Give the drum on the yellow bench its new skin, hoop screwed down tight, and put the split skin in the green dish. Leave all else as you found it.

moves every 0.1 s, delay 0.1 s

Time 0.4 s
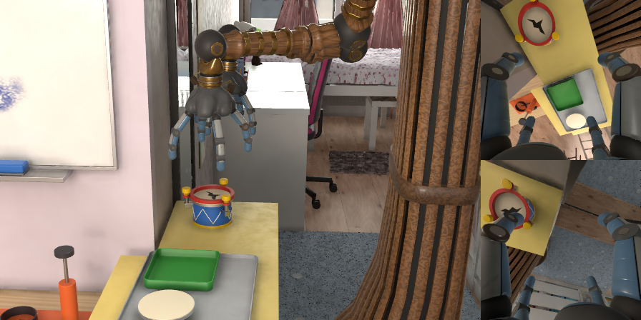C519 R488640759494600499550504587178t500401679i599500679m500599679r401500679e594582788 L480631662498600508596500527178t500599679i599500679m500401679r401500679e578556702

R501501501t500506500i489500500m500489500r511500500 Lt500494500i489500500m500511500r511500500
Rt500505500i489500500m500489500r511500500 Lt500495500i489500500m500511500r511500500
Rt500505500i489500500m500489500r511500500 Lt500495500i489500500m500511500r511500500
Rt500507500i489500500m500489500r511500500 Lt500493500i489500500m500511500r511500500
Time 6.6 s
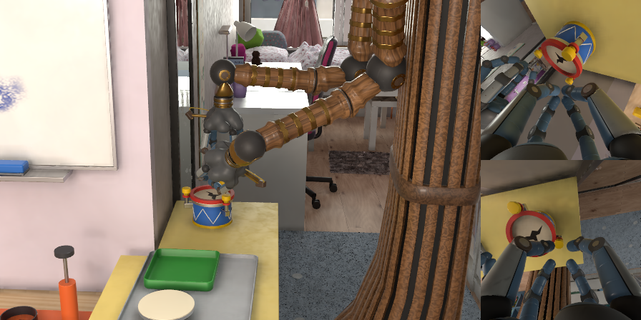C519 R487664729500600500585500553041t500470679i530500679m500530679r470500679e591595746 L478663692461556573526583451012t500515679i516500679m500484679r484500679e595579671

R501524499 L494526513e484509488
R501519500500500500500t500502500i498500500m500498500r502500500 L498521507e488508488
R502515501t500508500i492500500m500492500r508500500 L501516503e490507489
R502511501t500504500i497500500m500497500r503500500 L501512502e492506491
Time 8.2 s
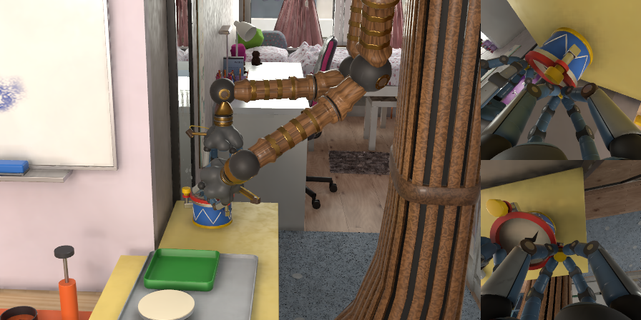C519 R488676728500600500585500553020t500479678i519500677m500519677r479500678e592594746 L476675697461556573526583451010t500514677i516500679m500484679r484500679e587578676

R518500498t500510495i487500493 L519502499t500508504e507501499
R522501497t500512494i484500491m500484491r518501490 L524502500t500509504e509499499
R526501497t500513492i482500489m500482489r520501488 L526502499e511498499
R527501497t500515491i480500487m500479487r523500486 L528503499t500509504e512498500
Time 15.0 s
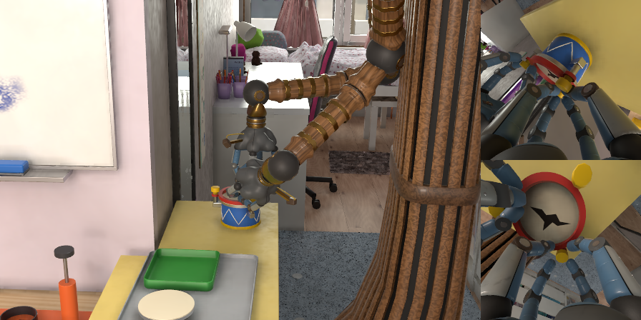C519 R513676724500600500536500593039t500470679i530500678m500529678r470500679e614592749 L501674694461556573526583451012t500516678i516500679m500484679r484500679e599569685

R501501501500549500500t500511500i489500500m500490500r511500500
R501501501500539500500t500504498i495500498m500495498r506500497
R501502501500519500500t500501500i499500500m499500500r502500500
R501502500500505500500t500503500i500500501m499501500r503500500 Lt500507504
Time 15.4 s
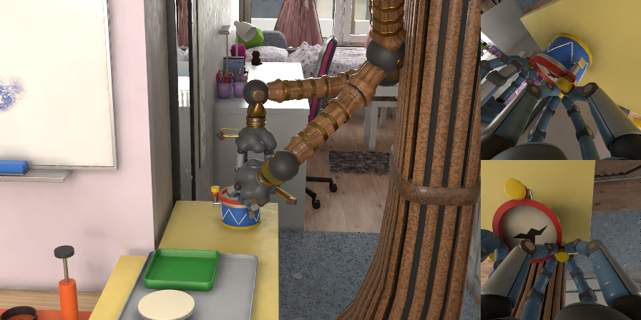C519 R513676724500600500584500554026t500478678i523500678m501524678r479500677e614592746 L501675694461556573526583451012t500516678i516500679m500484679r484500679e599569685

Rt500507498i490500496m499490496r509500497
Rt500513493i480500490m500480490r519500490
Rt500515490i474500484m500474485r523500485
R501500501500490500500t500509495i482501490m500483491r513500492
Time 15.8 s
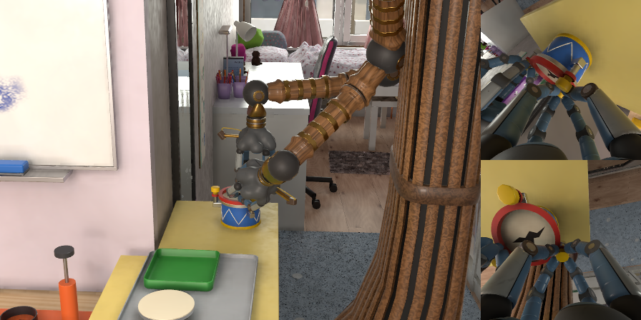C519 R513677724501600500585499552020t500482677i522499678m500522678r482500677e614592746 L501675694461556573526583451011t500515679i516500679m500484679r484500679e599569685

R501500500500470500500i483501491
R501500500499455500500t500510495i481501490m501482491r515501492e493500510 L501502502
R501500500499451500500t500512493i479500488m502479488r517502489
R500500501499450500500t500513492i476499486m503476486r520502487 Lt500508503
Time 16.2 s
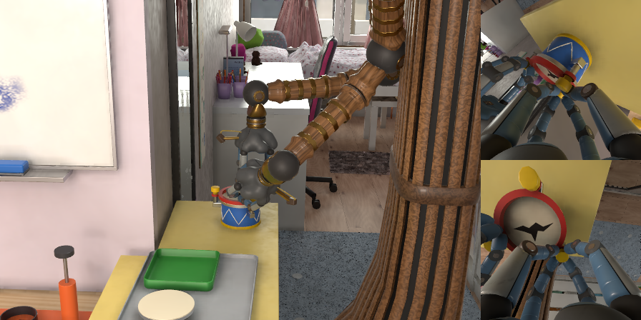C519 R513676724501600500551500586020t500482677i522500678m498522678r482499677e614592750 L501674694461556573526583450012t500515679i516500679m500484679r484500679e599569685

R500500501500450500500
R501501500500451500500e492500511
R501501500499451500500r520502488
R500500500499450500500m504476486
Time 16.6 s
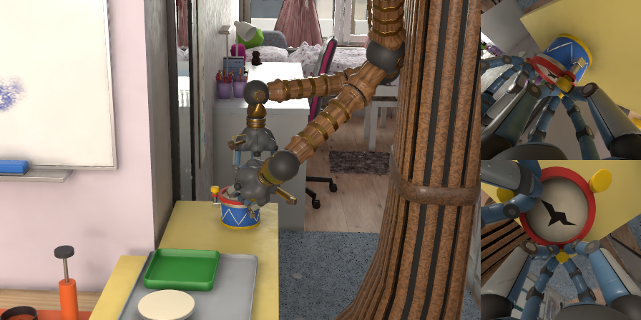C519 R513676724501600501478499597019t500483677i521500678m498522677r482499676e612591755 L501674694461556573526583451012t500516679i516500679m500484679r484500679e599569685

R499500499499449500500 Lt500507503
R500501499499449500500e489500511
R500501499499448500500
R500501498499448500500
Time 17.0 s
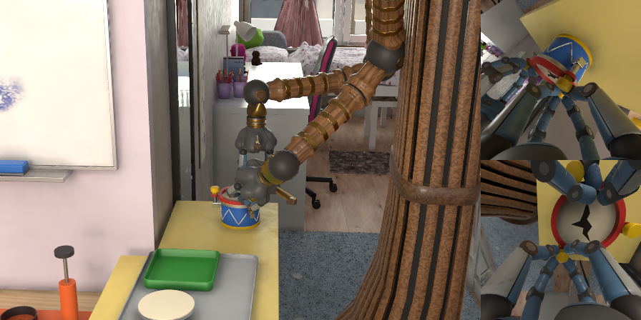C519 R513676725500600501416500554019t500482677i521500678m498522677r482499677e610590761 L501674694461556573526583450012t500516679i516500679m500484679r484500679e599569685

R500501498499448500500e487500512
R500501498499448500500i477498487m506476486r521504488
R500501498499447500500
R500502497499446500500e484497514
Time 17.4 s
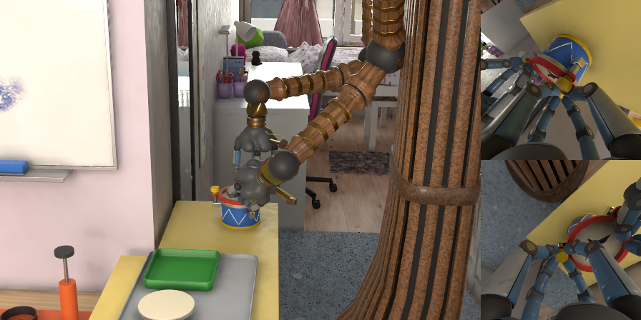C519 R513676725500600501403501477019t500482677i521499678m498521677r482499677e607589769 L501674694461556573526583450012t500516678i516500679m500484679r484500679e599569685

R501502497499446500500
R501501498499446500500e480496518
R500501498499445500500i477501486m505478487 Lt500506503
R500501498499445500500e475494520
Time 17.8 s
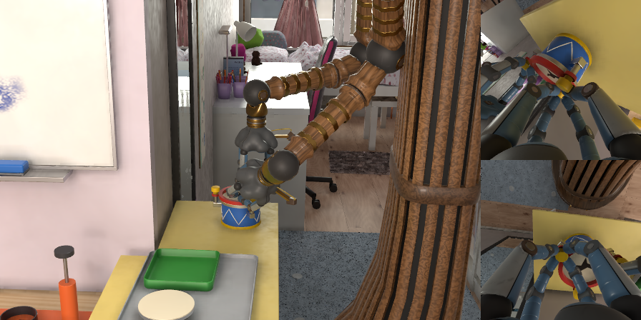C519 R513676725500600501451501413019t500481677i522498678m500520677r483499677e601586780 L501674694461556573526583450012t500516678i516500679m500484679r484500679e599569685

R501501499499445500500
R501501499499445501500e469489523
R501501499499446500500
R501501499499446500500e460485523
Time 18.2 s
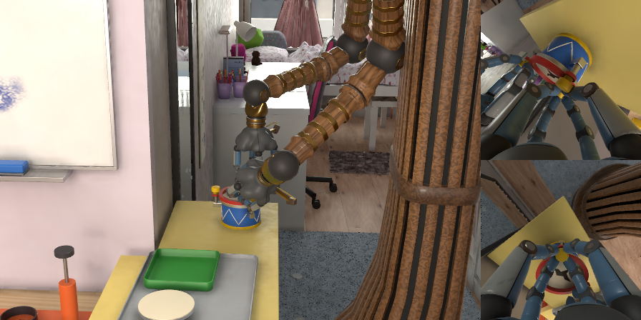C519 R513676724500600501532501405020t500481677i522498678m501520677r483499677e589580793 L501674694461556573526583450012t500516679i516500679m500484679r484500679e599569685

R501501500499455500500t500509495i485501492m502486492r512502493
R501500501499477500500t500501499i497500499m500497499r502500499e484497502 Lt500506504
R501500502499504500500t500499500i500501500m499501500r499500500 L502502502
R502501502499531501500t500498500i501500500m499501500r498500500
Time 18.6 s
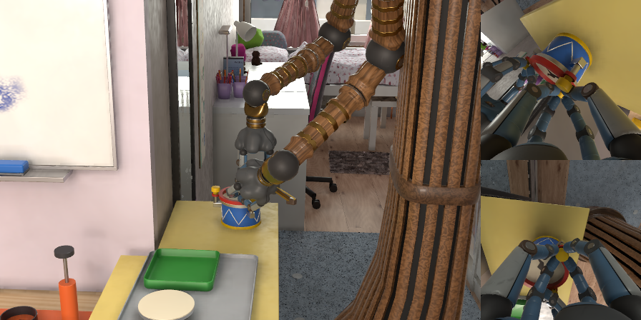C519 R513676724500600500574500433022t500480677i524497679m501521678r482499677e583576799 L501675694461556573526583450011t500515679i516500679m500484679r484500679e599569685

R501501502500549501500t500498500i501501500m499502500r498500500
R501501501500555500500i502501499m500502499r498500499
R501502501500555500500t500494500i506502499m500506500r492500500 Lt500507502
R500502502500555500500t500493500i505502500m500506501r492500501e518518460
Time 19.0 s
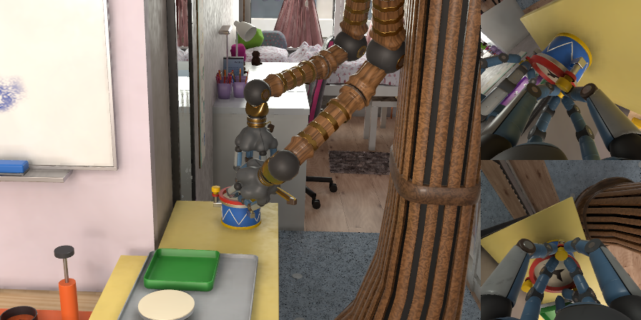C519 R513676724500600500512500401027t500477678i525498678m501523677r480500677e598584785 L501674694461556573526583451011t500515679i516500679m500484679r484500679e599569685

R500501501500555500500t500493501r492500502
R501501502501555499500t500497501
R501501502501554499500e507511467
R501502501500554500500m499501500
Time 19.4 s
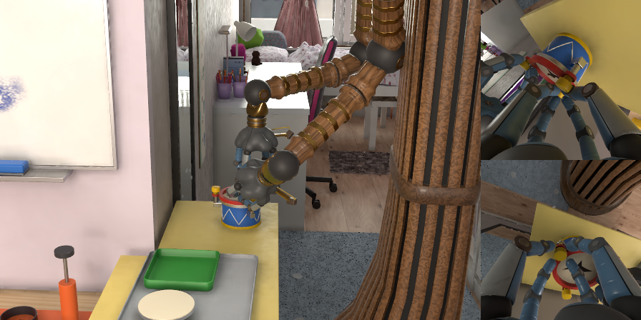C519 R513676724500600500434500425039t500470679i530499679m501528678r471500678e606588773 L501674694461556573526583451012t500516679i516500679m500484679r484500679e599569685

R500502501500554500500 Lt500506503
R500501501500552500500
R501501500500551500500e500506478
R501501501500552500500
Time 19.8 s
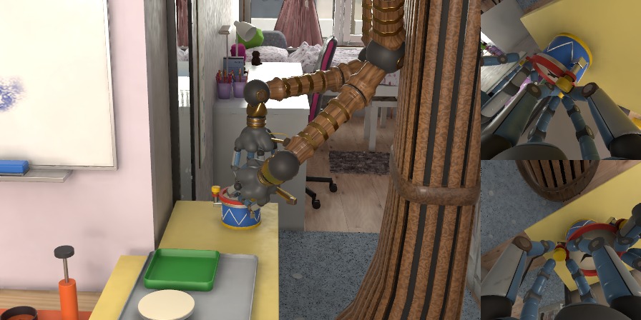C519 R513676724500600500400500496040t500470679i530499679m500529678r471500678e610590764 L501674694461556573526583451012t500516679i516500679m500484679r484500679e599569685

R501501502500552500500
R501501501500551500500
R501501500500551500500e497503483
R501501501500551500500
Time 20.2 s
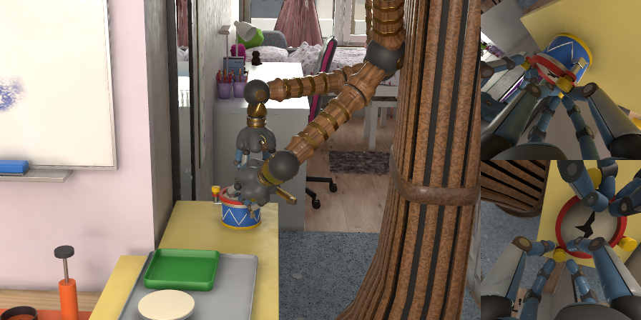C519 R513676724500600500427500569040t500470679i530499679m500529678r471500678e612591757 L501674694461556573526583451012t500516679i516500679m500484679r484500679e599569685

R501502501500551500500
R501501501500551500500
R501501501500550500500e497503488
R501501501499549500500
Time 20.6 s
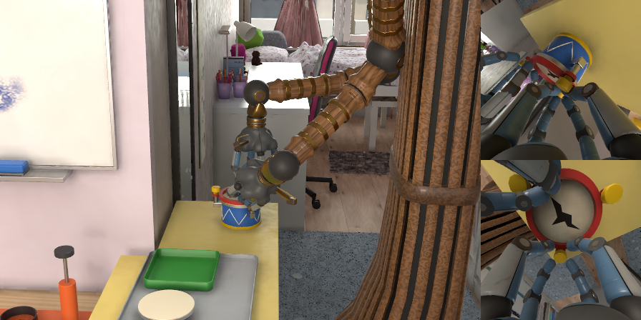C519 R513676724500600500497500600040t500470679i530499679m500529678r471500678e614592751 L501674694461556573526583451012t500516679i516500679m500484679r484500679e599569685

R501501501499549500500
R500501501500549500500t500505500i495501500m500495500r505500500 Lt500506503
R501501501500549500500t500511500i489501500m500490500r510500500
R501501501500541500500t500505498i493500497m500494497r506500497
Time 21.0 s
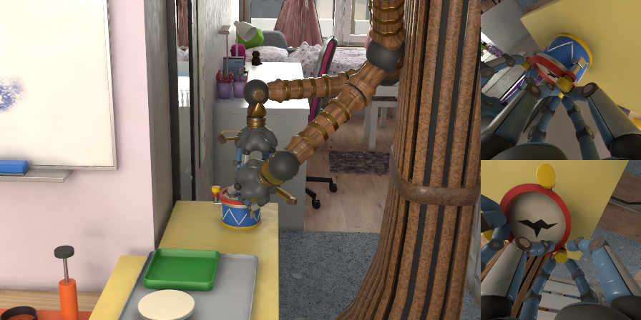C519 R513676724500600500566500575035t500472679i528500679m500527679r473500679e615592746 L501674694461556573526583451012t500516679i516500679m500484679r484500679e599569685

R501501500500522500500t500501500i498500500m500499500r501500500
Rt500503500i497500500r499500500e494501501
R501501501t500507498i491500497m500490496r508500497
Rt500513493i481500490m500480490r519500490
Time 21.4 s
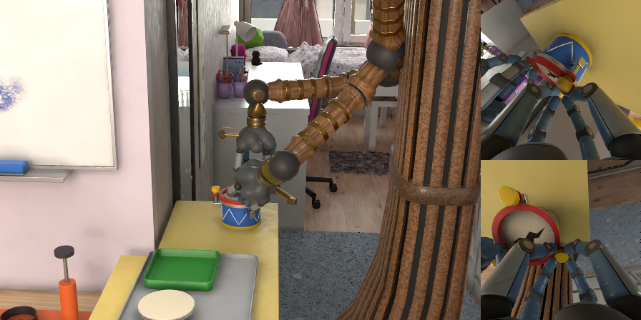C519 R513676724500600500585500552027t500478679i522500679m500525679r476500678e615592745 L501674694461556573526583451012t500516679i516500679m500484679r484500679e599569685

Rt500515491i476500485m500474485r525500486
R501501500500492500500t500509495i483501490m500482491r516501492
R501501500500473500500t500508496i485501491m500484492r514501493
R500501501500457500500t500509495i483501490m500483491r515501492
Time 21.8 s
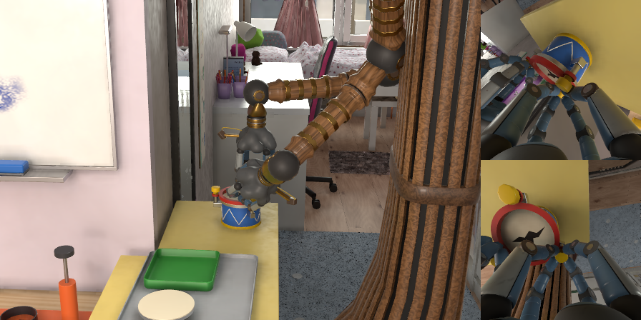C519 R513676724500600500579500561020t500482677i520499678m500522678r481499677e615592746 L501674694461556573526583450012t500516679i516500679m500484679r484500679e599569685

R500501501500450500500t500511494i481501489m500480489r518501490
R501501501500450500500t500513492i477501486m501476486r521501487e492500511
R501501501499450500500
R500501501499450500500
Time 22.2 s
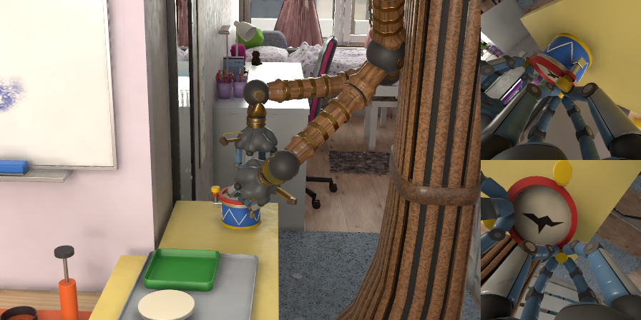C519 R513676724500600500517500599020t500482677i520499677m500522678r481499677e614592751 L501674694461556573526583451012t500516679i516500679m500484679r484500679e599569685

R500500501500451500500
R500500500500451500500e491501510
R501501500500450500500
R501501500499448500500
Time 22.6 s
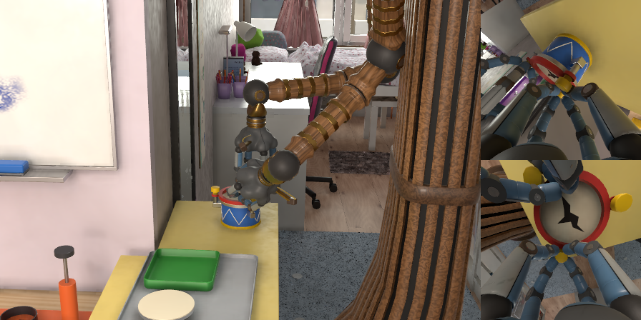C519 R513676724500600501444500583020t500482677i519499677m500522678r481499677e612591756 L501674694461556573526583451012t500515679i516500679m500484679r484500679e599569685

R500501500499448500500e490499511
R500501500500448500500
R501501500500448500500
R501501499499448500500e488499512
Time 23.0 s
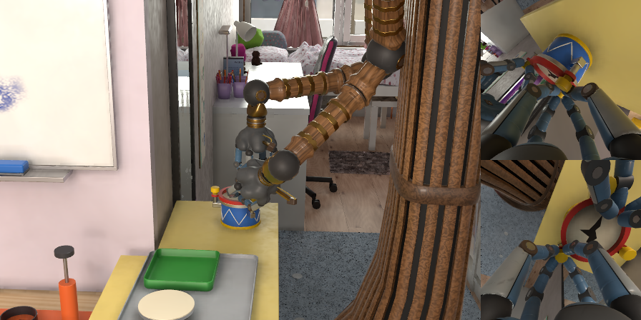C519 R513676725500600501402500518020t500482677i519499677m499521678r480499677e610590763 L501674694461556573526583450012t500515679i516500679m500484679r484500679e599569685

R501501499499448500500
R501501499499448500500i479502487m502477486r522503487
R501501499500448500500e483498515
R501501499500447500500
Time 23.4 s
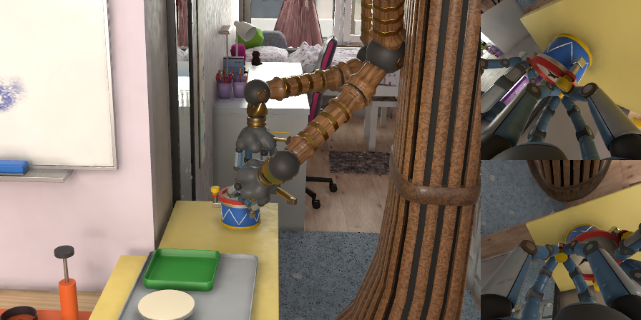C519 R513676725500600500418500443020t500482677i519499677m499521677r480498677e606588772 L501674694461556573526583450012t500516679i516500679m500484679r484500679e599569685

R501501499499446500500
R501501499499445500500e477495519
R501501499499445500500
R501501499499445500500e470492522
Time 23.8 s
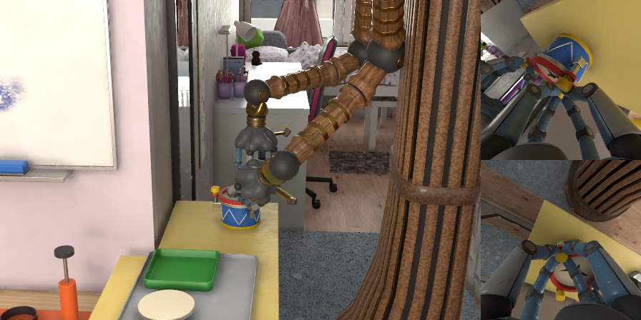C519 R513676725500600501487501401020t500481677i519499677m500521677r481498677e599584784 L501674694461556573526583450012t500515679i516500679m500484679r484500679e599569685

R501501499499446500500
R501501499499446500500e463487523
R501501499499451500500t500509495i484502491m501484491r515502491
R502501500499472500500t500503499i495501498m500495498r505500498e481496504 Lt500505502
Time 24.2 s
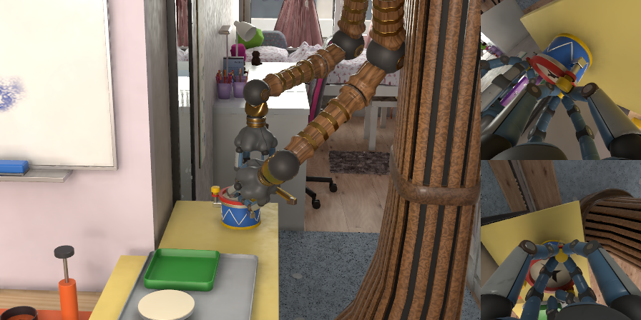C519 R513676725500600500564500423020t500481677i520498677m500521677r481499677e585577797 L501674694461556573526583450012t500516679i516500679m500484679r484500679e599569685

R502501500499498500500t500499500i501500500m499500500r499500500
R503501500499526501500t500499500m500501500r498500500
R502502500500547500500t500498499i501501499m499502499
R501502501500555500500t500498499i501501499m499503499r498500499 Lt500506503
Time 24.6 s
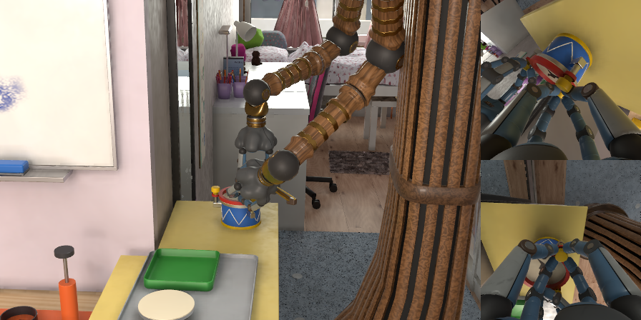C519 R513676724500600500555500417024t500479678i522497678m501522678r479499677e593581791 L501675694461556573526583450011t500515678i516500679m500484679r484500679e599569685

R501502501500556500500t500495500i506502500m500506500r494500500
R501501501500556500500t500493501i507503500m500505501r493501501e518517460
R500501501501556500500t500492502i506502501m500504502r494501502
R500502502501555500500t500496501r496501502
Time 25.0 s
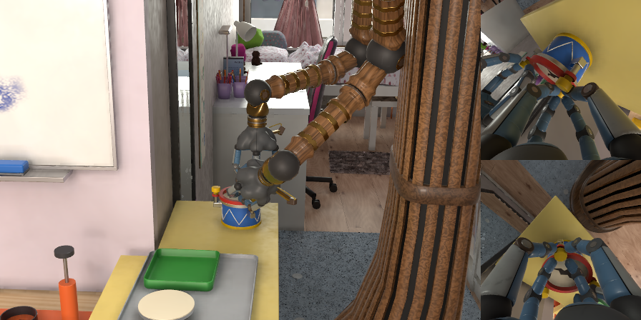C519 R513676724500600500475500403035t500473678i528500678m500527678r474499677e604587777 L501674694461556573526583451012t500516679i516500679m500484679r484500679e599569685

R500502502500554500500m500502501e507510468
R501501501500553500500
R501501500500552500500
R501501501500552500500e501507476
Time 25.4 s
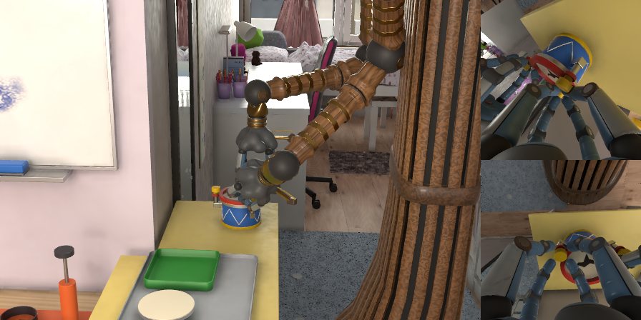C519 R513676724500600500412500453040t500470678i530500678m500529679r471500679e609589767 L501674694461556573526583451012t500516679i516500679m500484679r484500679e599569685

R501501501500551500500
R501501501499551500500
R501501501500552500500
R501501501500551499500e497504482
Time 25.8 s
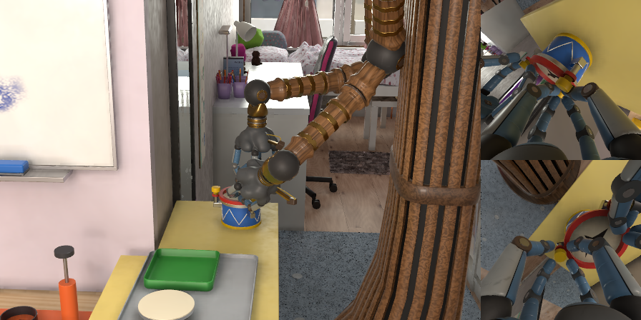C519 R513676724500600500405500530040t500470678i530500678m500530679r471500679e612591759 L501675694461556573526583451012t500515679i516500679m500484679r484500679e599569685

R501501501500551500500
R501502501500551500500
R501501501500550500500
R500501501500549500500
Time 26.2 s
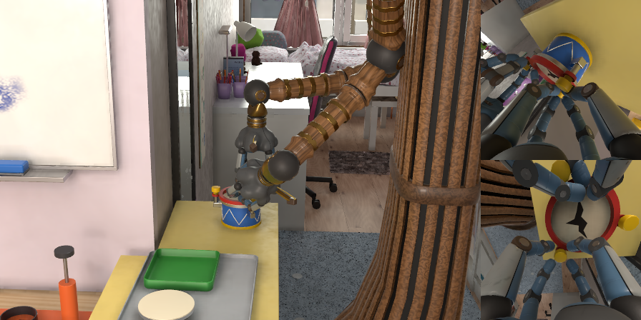C519 R513676724500600500454500589040t500470678i530500678m500530679r471500679e613592753 L501674694461556573526583451012t500515679i516500679m500484679r484500679e599569685

R500501501500549500500e497502488
R501501501500549500500
R502501501500549500500
R501501501500549501500t500503500i498500500m500497500r503500500
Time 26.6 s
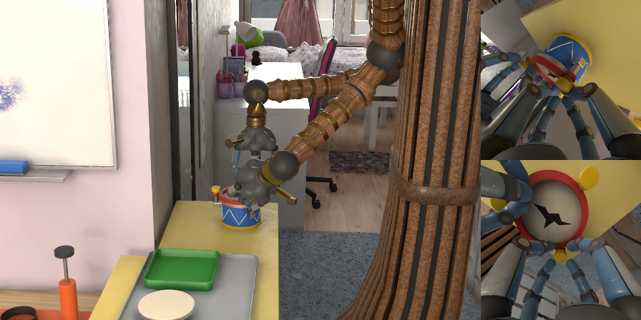C519 R513676724501600500527500596040t500470678i530500678m500530679r471500679e614592748 L501675694461556573526583451012t500515679i516500679m500484679r484500679e599569685

R501501501500549501500t500508500i492500500m500491500r508500500
R501502501500547500500t500502500i498500499m500498499r502500499e497501491
R501502501500530500500t500506497i490500495m500489495r510500495
R501501501500510500500t500503500i497500500m500496500r503500500
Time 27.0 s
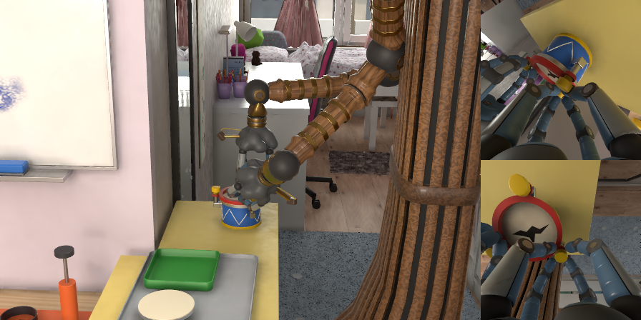C519 R513676724500600500583500556030t500475678i525500678m500525678r476500678e615592744 L501674694461556573526583451012t500516679i516500679m500484679r484500679e599569685

Rt500503501i499500502m500498501r501500502
Rt500501502i506500503m500504502r494500503
Rt500501500i501500500m500500499r499500500 Lt500505503
Rt500506497i490500495m500489495r510500495
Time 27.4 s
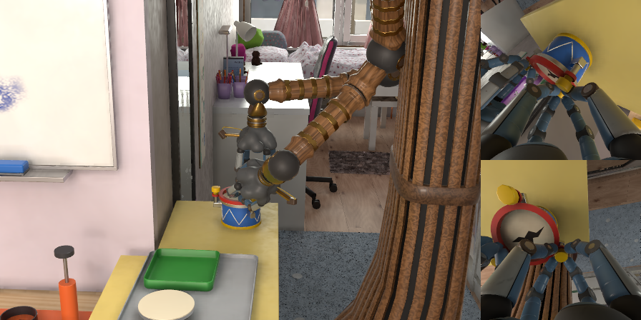C519 R513676724500600500585500553026t500478679i525500679m500524679r476500679e615592744 L501674694461556573526583451012t500516679i516500679m500484679r484500679e599569685

R500501501500485500500t500513493i478500489m500478489r522500489
R500501501500465500500t500516491i475500486m500473485r526500486
R501501501499453500500t500515491r522501487 Lt500506503
R501501500499450500500
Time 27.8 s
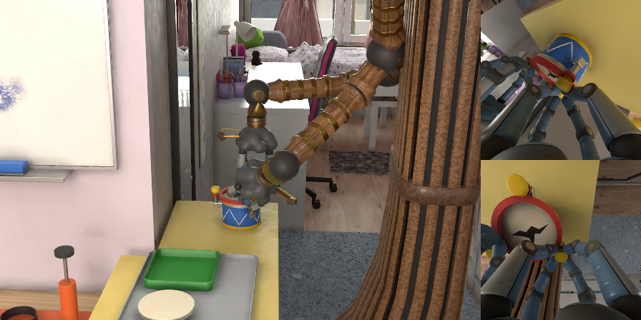C519 R513676724500600500562500579020t500481677i520500677m500520678r481499677e615592746 L501675694461556573526583451011t500515679i516500679m500484679r484500679e599569685

R501501500500450500500e492501511
R501501500500450500500
R501500500500451500500
R500500500499451500500
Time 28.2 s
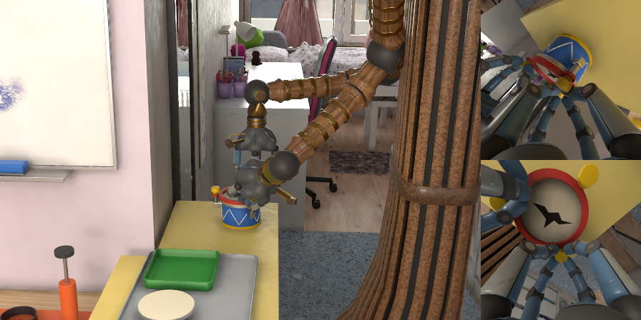C519 R513676725500600501490499600020t500481677i520500677m500520678r481499677e614592752 L501675694461556573526583450011t500515679i516500679m500484679r484500679e599569685

R500501500499450500500e490500511
R500501500500449500500
R500500500500449500500 Lt500506502
R501500500499448500500i479500488m501475485r522501487
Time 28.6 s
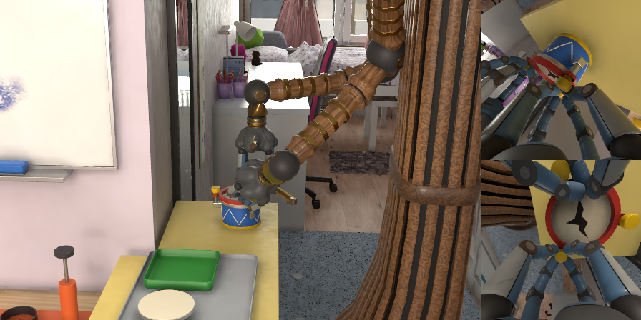C519 R513676725500600501424500565020t500481677i520500677m499520678r481499677e612591757 L501674694461556573526583450011t500515679i516500679m500484679r484500679e599569685

R501501500499448500500e489499512
R500501500500448500500
R500501500500448500500
R501501500499448500500e487499513
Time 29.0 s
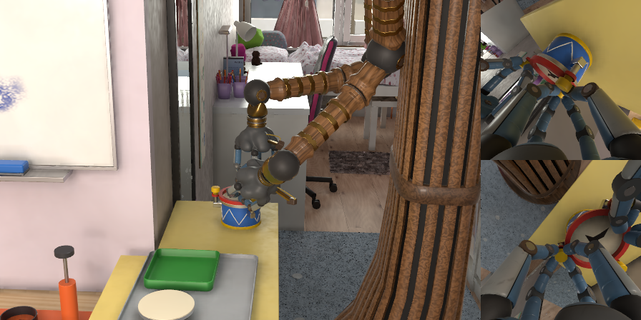C519 R513676725500600501400500491020t500481677i520500677m499520678r481499677e610590764 L501674694461556573526583450012t500516678i516500679m500484679r484500679e599569685

R501501500499448500500
R501501500500448500500
R501500500500447500500e482497516
R501500500500445500500 Lt500506503
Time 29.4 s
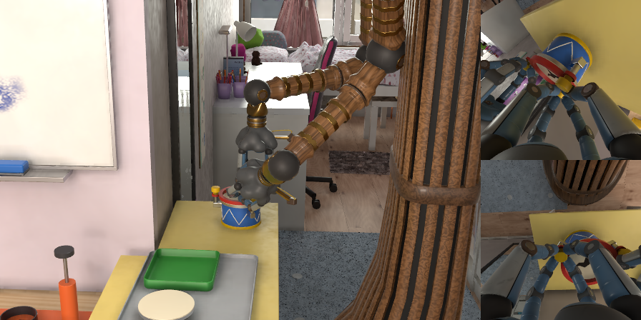C519 R513676725500600500437500422020t500480677i520499677m500519678r481499677e605588774 L501675694461556573526583450012t500516678i516500679m500484679r484500679e599569685

R501501500500445500500e478495520
R501501501499446500500
R501501501499446500500e473492522
R501501501499446500500
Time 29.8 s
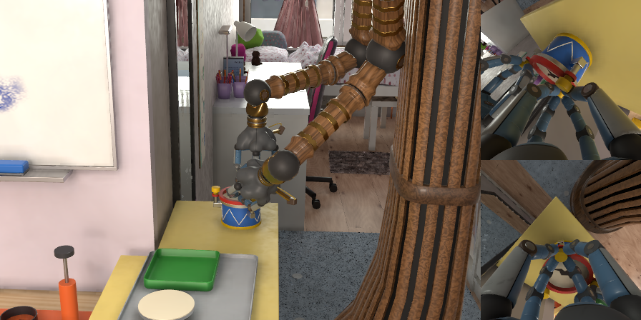C519 R513676724500600500516500401020t500480677i520499677m500519678r481499677e597583786 L501674694461556573526583450012t500516679i516500679m500484679r484500679e599569685

R501501501500445500500
R501501501500445500500e460485524
R501501501499446500500
R500500501499459500500
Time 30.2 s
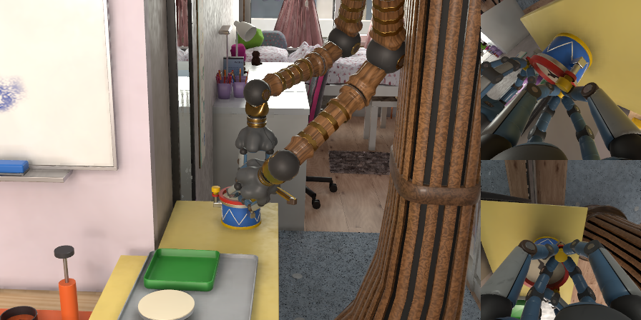C519 R513676724500600501584500446020t500480677i520499677m500520678r481499677e581575800 L501674694461556573526583451012t500516679i516500679m500484679r484500679e599569685

R500499501499481500500e486499499
R501498501e502508489
R501496501499500501500e506510486
R501494501e506510486
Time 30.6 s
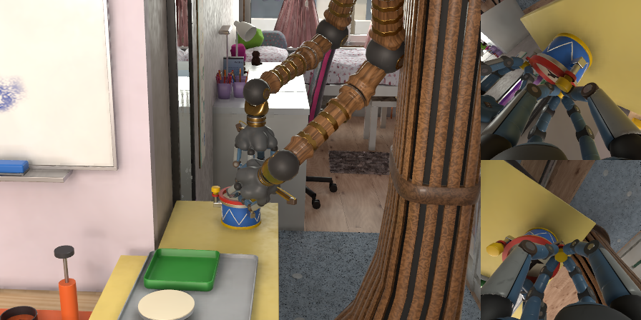C519 R513675724500600500596500471020t500480677i520499677m500520678r481499677e581574801 L501674694461556573526583451012t500515679i516500679m500484679r484500679e599569685

R501494501500500500500e504510486
R501496502e503511485
R500498501e504511484
Re501510484
